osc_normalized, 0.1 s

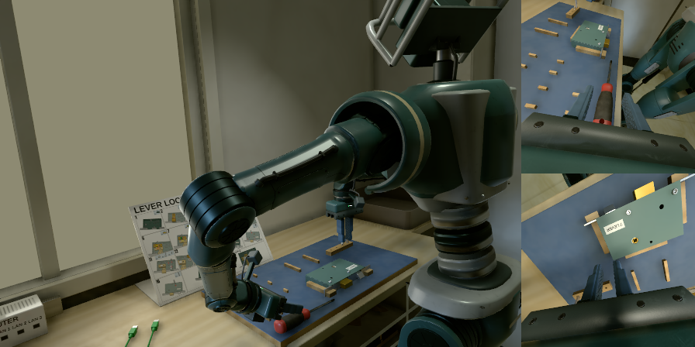R 366 -94 115, 1 0 -100, 16 99 0, 19. L 258 255 77, 0 -87 -49, -100 0 0, 50. Base. Camera -350 806 550, 76 -62 -19, -64 -77 -7

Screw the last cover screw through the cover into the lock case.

[0.043, -0.047, 0.002, 0.006, 0.006, 0.259, 0.66, 0.000, 0.000, 0.000, 0.000, 0.000, 0.000, 0.10, 0.000, 0.000, 0.000]
